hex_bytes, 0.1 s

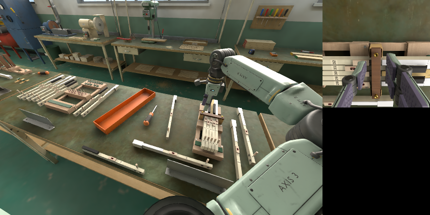R 241 407 487, 0 100 0, 33 0 94, 32. Base. Camera 539, 0 66 76, 100 0 0

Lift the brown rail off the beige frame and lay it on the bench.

80E7FA8DC800800800BB7800800800
